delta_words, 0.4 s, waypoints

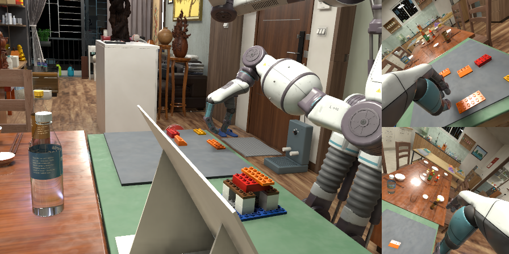R -94 -116 1280, 0 100 1, -98 0 -18, 119, tips 21 -14 152, 30 130 154, 6 130 155. L 111 309 1216, 1 100 0, 93 -1 36, 12, tips 21 -42 153, 34 -74 155, 9 -74 154. Camera 398, 1 25 97, 100 -5 0

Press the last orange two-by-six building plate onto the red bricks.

R down 1 tipaway 0 L left 7 down 24 away 47 tipaway 0 open 1t500500500i500500500m500500500
